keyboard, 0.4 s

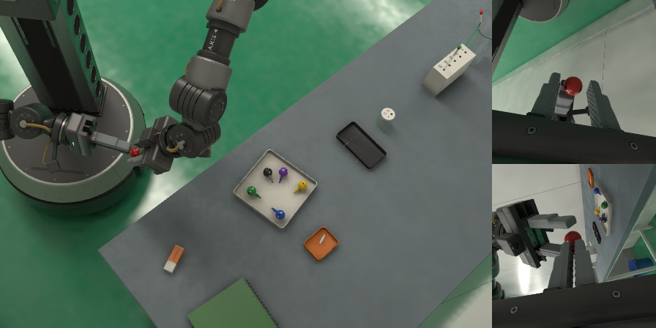R -192 1103 531, 97 10 -23, -10 99 3, 5. L -164 1100 518, -63 76 15, -23 0 -97, 35. Camera 1246, 6 91 41, 100 -7 0

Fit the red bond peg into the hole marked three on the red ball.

R> x5 L> x35
